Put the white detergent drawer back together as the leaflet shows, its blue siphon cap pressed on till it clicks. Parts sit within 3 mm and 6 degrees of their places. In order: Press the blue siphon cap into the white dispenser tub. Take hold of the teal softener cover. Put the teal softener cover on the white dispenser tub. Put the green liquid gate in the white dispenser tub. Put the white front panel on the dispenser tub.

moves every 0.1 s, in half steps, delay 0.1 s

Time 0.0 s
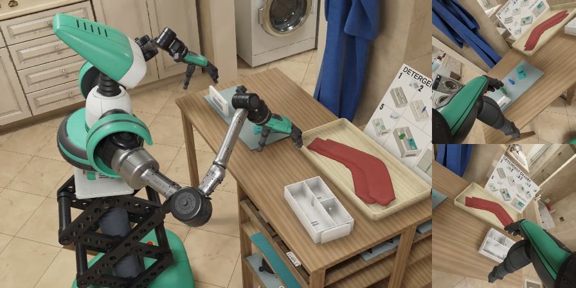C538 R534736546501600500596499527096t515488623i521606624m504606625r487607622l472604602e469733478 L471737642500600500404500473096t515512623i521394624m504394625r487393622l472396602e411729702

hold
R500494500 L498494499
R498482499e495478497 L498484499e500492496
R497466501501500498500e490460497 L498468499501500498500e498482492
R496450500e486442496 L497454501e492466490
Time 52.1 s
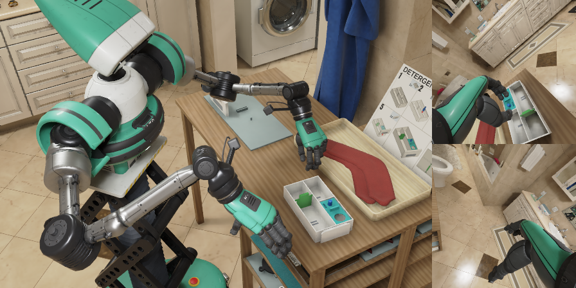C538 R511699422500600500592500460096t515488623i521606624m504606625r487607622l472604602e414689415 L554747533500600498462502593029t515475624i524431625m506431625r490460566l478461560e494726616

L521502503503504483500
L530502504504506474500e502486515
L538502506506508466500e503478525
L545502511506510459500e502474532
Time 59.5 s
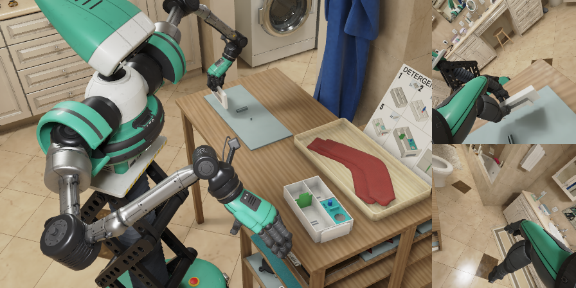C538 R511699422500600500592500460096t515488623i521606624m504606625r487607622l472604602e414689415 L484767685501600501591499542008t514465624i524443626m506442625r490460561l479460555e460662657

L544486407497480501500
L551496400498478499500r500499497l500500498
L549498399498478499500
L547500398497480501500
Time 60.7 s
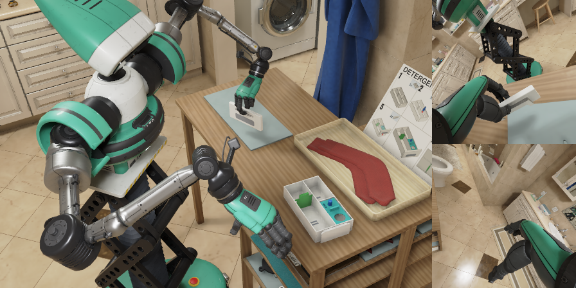C538 R511699422500600500592500460096t515488623i521606624m504606625r487607622l472604602e414689415 L511762628500600501566500575008t515465624i524443626m506442625r490457556l478458551e465665656

L546498399498478499500
L548498400498480499500
L549498399498480499500
L548498400500480500500
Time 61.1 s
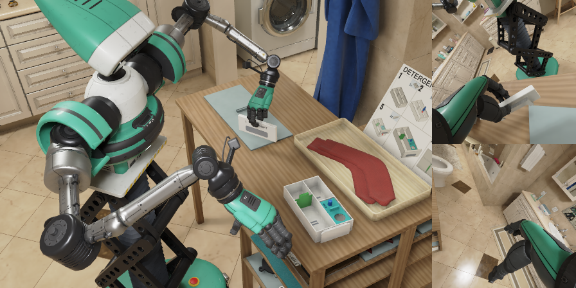C538 R511699422500600500592500460096t515488623i521606624m504606625r487607622l472604602e414689415 L521762608500600500554500584008t515465624i524443626m506442625r490457556l478458551e471673655

L548498400500480500500i497512495
L548498400498478499500
L549498399498478499500
L548498400498480499500
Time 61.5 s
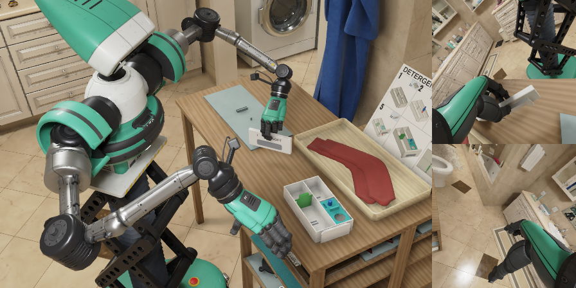C538 R511699422500600500591500460096t515488623i521606624m504606625r487607622l472604602e414689415 L531762588499600500542500591008t515466624i524443626m506442625r490457556l478458551e480685651

L546498399499480497500
L548498400499478497500
L548498400500478500500e549542445
L548498400500480500500
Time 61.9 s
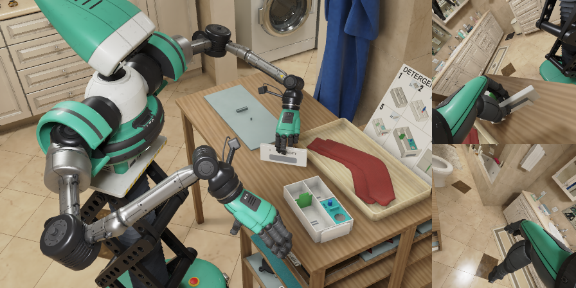C538 R511699422500600500592500460096t515488623i521606624m504606625r487607622l472604602e414689415 L540762567500600500528500596008t515466625i524443626m506442625r490457556l478458551e489697643

L548498400499480497500
L548500400499480497500
L548500400499480497500
L548498400500480500500
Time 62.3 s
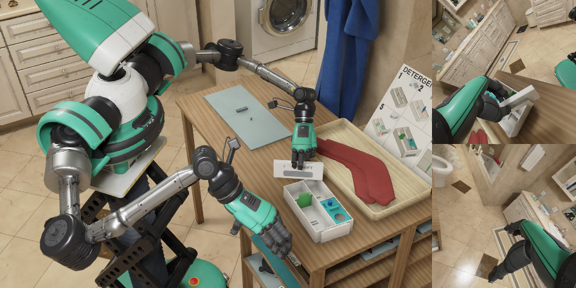C538 R511699422500600500592500460096t515488623i521606624m504606625r487607622l472604602e414689415 L550762547500600500514500599008t515466625i524443626m506442625r490457556l478458551e499704629

L548498400500478500500
L548498400499478497500
L548500400499478497500
L550500401499480497500
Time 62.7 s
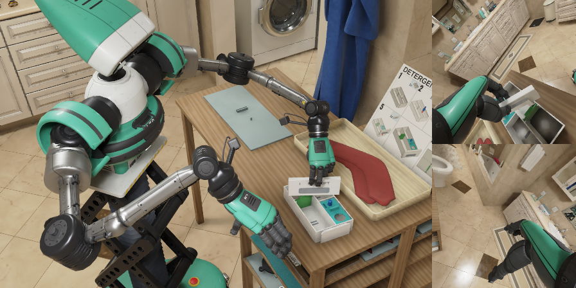C538 R511699422500600500592500460096t515488623i521606624m504606625r487607622l472604602e414689415 L560762526499600500499500600008t515466625i524444626m506442625r490457556l478458551e507708612

L550500401499480497500
L550502401501478498500
L540510417501474498500
L528520445499470497500
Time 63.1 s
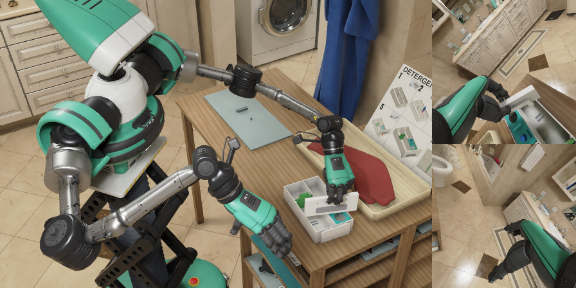C538 R511699422500600500592500460096t515488623i521606624m504606625r487607622l472604602e414689415 L570762506499600500485500599008t515466625i524444625m506442625r490457556l478458551e512707590

L514526476499472497500
L508520495499482497500
L503512502499490497500
L501506503501496498500
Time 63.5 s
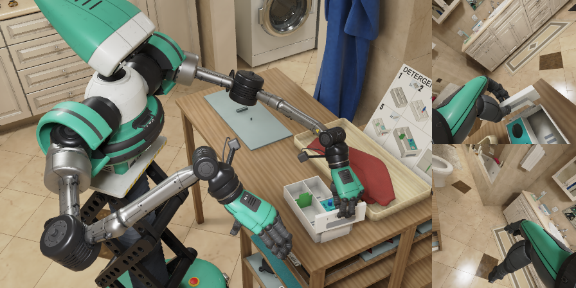C538 R511699422500600500592500460096t515488623i521606624m504606625r487607622l472604602e414689415 L573766498499600500468500595008t515466625i524444625m506442625r490457556l478458551e511707582

hold
hold
hold
hold
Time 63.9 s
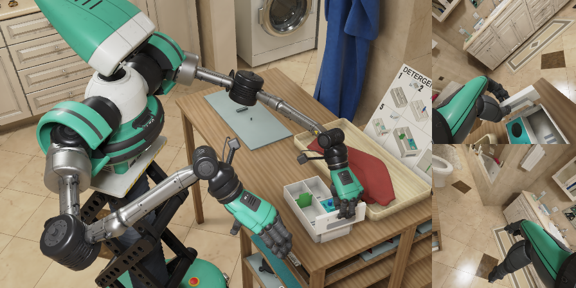C538 R511699422500600500592500460096t515488623i521606624m504606625r487607622l472604602e414689415 L574767498500600500466500594008t515466625i524444625m506442625r490457556l478458551e511707583

hold
hold
Lt504480493i497512495m500507497
L497500501
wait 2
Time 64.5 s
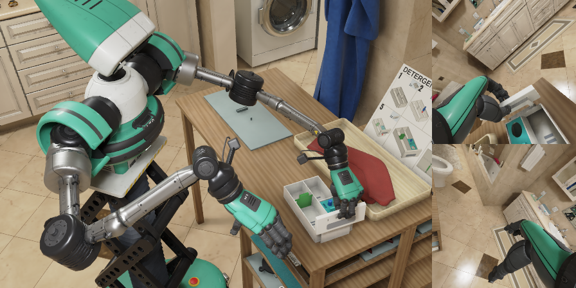C538 R511699422500600500592500460096t515488623i521606624m504606625r487607622l472604602e414689415 L573767498500600500466500594008t515466625i523443626m506442625r490457556l478458551e511707583

hold
L497502501499498502500
L495506501501496503500
L493508500501494503500
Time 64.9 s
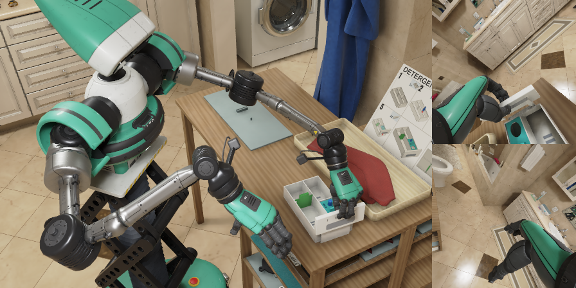C538 R511699422500600500592500460096t515488623i521606624m504606625r487607622l472604602e414689415 L573768498499600500465500594008t515466625i523443626m506442625r490457556l478458551e511708583

L493508500501496503500
L498510499501498503500
L505514499
L504516498
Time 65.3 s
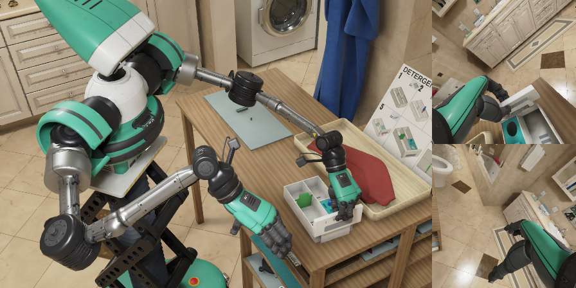C538 R511699422500600500592500460096t515488623i521606624m504606625r487607622l472604602e414689415 L572770498497600501463498593008t515466624i523443626m506442625r490457556l478458551e511708583

L502516501
hold
hold
L498498499
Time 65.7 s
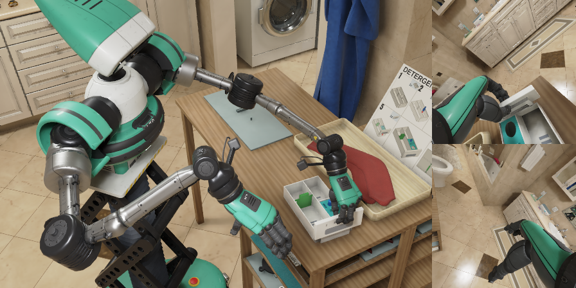C538 R511699422500600500592500460096t515488623i521606624m504606625r487607622l472604602e414689415 L573772498497600501463498593008t515466624i523443625m506442625r490457556l478458551e510709581

hold
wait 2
L499514502
L499530502
L499542502
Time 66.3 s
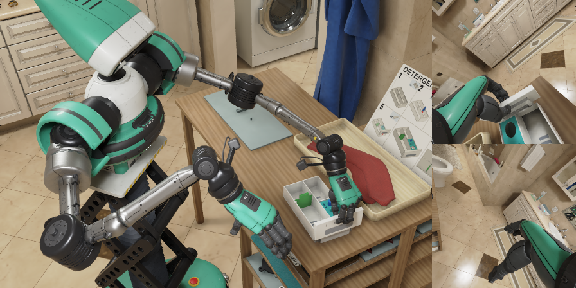C538 R511699422500600500592500460096t515488623i521606624m504606625r487607622l472604602e414689415 L573773498497600501463498593008t515466624i523443625m506442625r490457556l478458551e510710581

L501540503
L501528503
L499518502
L499512502
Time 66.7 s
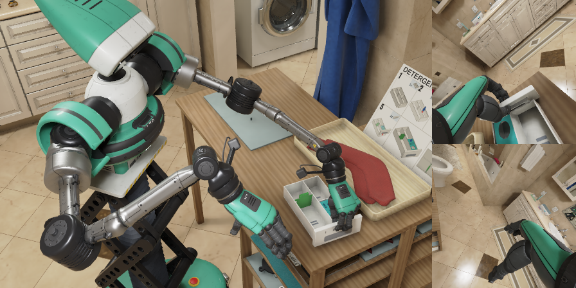C538 R511699422500600500592500460096t515488623i521606624m504606625r487607622l472604602e414689415 L572781498497600501463498593008t515466624i523443625m506442625r490457556l478458551e509712578

L500510500
L502506501
hold
hold
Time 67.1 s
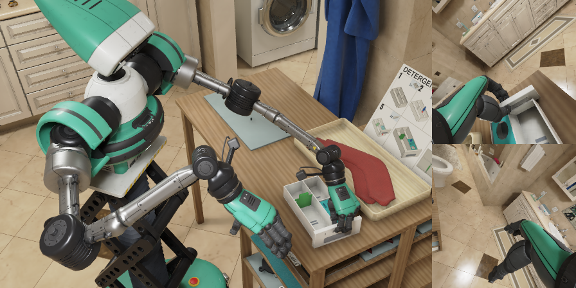C538 R511699422500600500592500460096t515488623i521606624m504606625r487607622l472604602e414689415 L572783499497600500463499593008t515466624i523443625m506442625r490457556l478458551e508713577

hold
L500502500t502490497i499506498m500504499
L500498500t500499500i500500501m500501500
Lt500501500i500499500m500499500
L500496500t500502500i500499500m500498500
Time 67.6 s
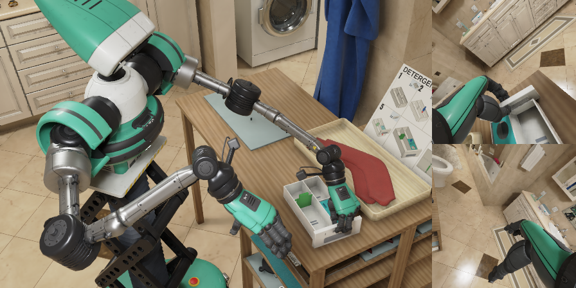C538 R511699422500600500592500460096t515488623i521606624m504606625r487607622l472604602e414689415 L572782498497600501463498593010t515467625i523442626m507442626r490457556l478458551e508713577

Lt500502499i500498499m500498499
Lt500502500i500497500m500497500
Lt500503500i500495500m500496500r500500503l500501503
Lt500502500r500501504
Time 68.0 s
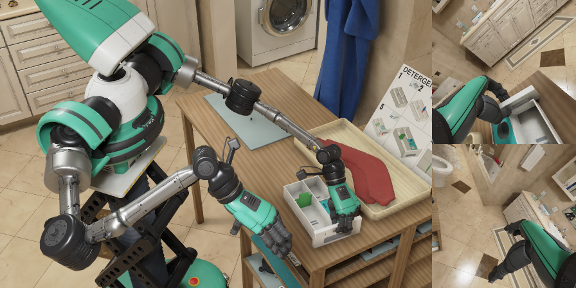C538 R511699422500600500592500460096t515488623i521606624m504606625r487607622l472604602e414689415 L572782498497600501463498593015t515469624i523440626m507439625r490457556l478458551e509712578

Lr500502507l501502506
L499488502l500501503
L499468502r500500504l500500503
L500448504t500501500i500499500m500499500r500500502l500500502
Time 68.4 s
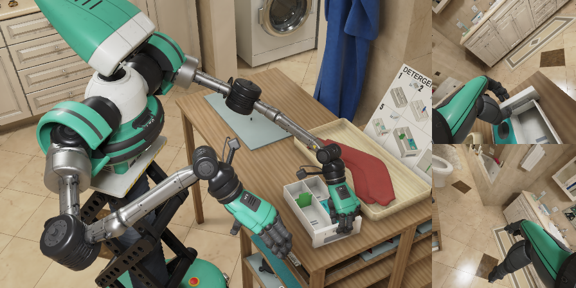C538 R511699422500600500592500460096t515488623i521606624m504606625r487607622l472604602e414689415 L572781498497600501463498593019t515471624i523436626m507436625r490459563l478460556e509712578

L501438510r500500502
L507432527t500505500i500495500m500495500
L512430549t500507500i500492500m500492500r500500502l501500501
L517430566t500504500i500496500m500496500
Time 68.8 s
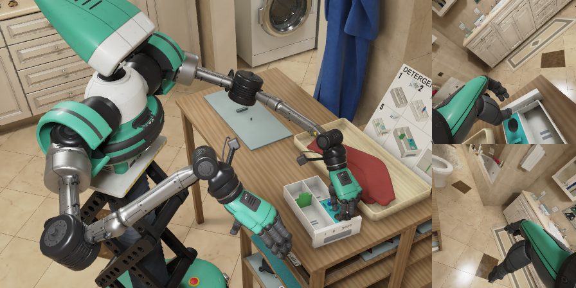C538 R511699422500600500592500460096t515488623i521606624m504606625r487607622l472604602e414689415 L573768502498600501463499593025t515473624i523434626m507433625r490459565l478460558e511709585

L520430572t500507500i500493500m500493500
L517440566t500503500i500497500m500497500l500501501
L513454552t501508500i500492500m500492500
L507472532t501502500i500498499m500498500
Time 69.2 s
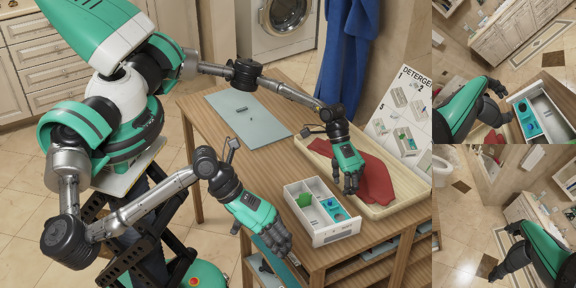C538 R511699422500600500592500460096t515488623i521606624m504606625r487607622l472604602e414689415 L577755516498600500463499593038t514480624i523426626m507426625r490459566l478461559e512704597

L504482516t500507500i500493499m500494500
L501492505t500507500i500494500m500494500
L502496504
hold
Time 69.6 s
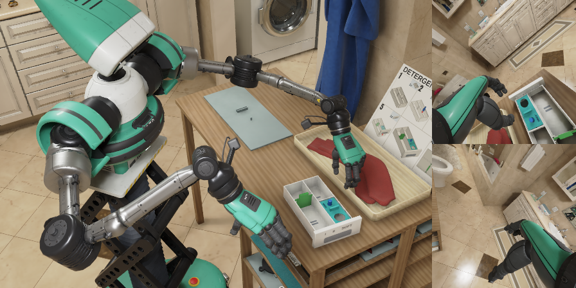C538 R511699422500600500592500460096t515488623i521606624m504606625r487607622l472604602e414689415 L578752519497600501463499593053t515487624i523419625m507419625r490459566l478461560e512702600

hold
hold
hold
hold
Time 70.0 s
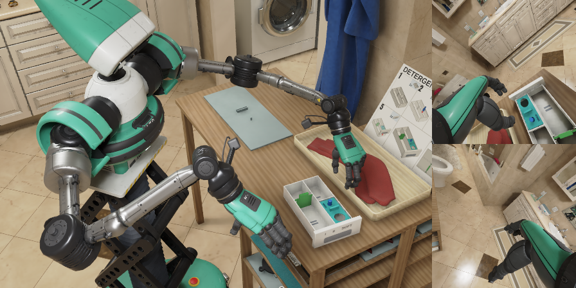C538 R511699422500600500592500460096t515488623i521606624m504606625r487607622l472604602e414689415 L578752519497600501463498593056t515489624i523418626m507417625r490459566l478461560e512702600

hold
hold
hold
hold
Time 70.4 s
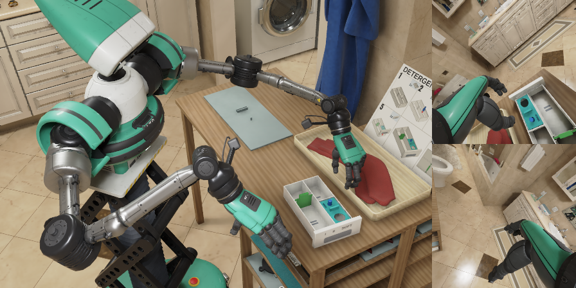C538 R511699422500600500592500460096t515488623i521606624m504606625r487607622l472604602e414689415 L578752519497600501463498593057t515489624i523418626m507417625r490459566l478461560e512702600

done
